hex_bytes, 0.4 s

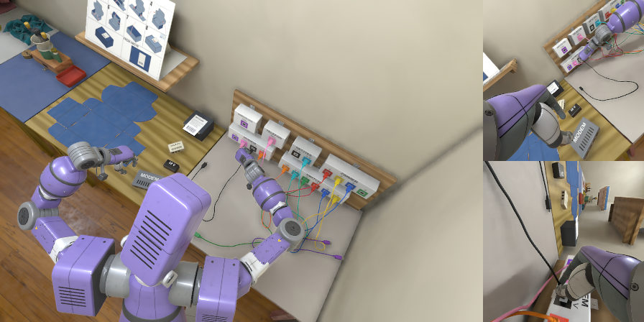R 153 1162 721, 43 62 66, -84 0 54, 0, tips 16 38 125, 16 57 125, 6 44 71, -10 41 63. L -335 987 523, 1 100 0, -66 1 -75, 15, tips 15 -25 124, 15 -68 125, 6 -43 75, -10 -40 67. Base. Camera 1251, 9 86 50, 99 -10 0

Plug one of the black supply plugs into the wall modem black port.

7E180081A800800800FE7800800800800800800800800800800800800800800800800800800D5F800800800800800800800800800800800800800800800
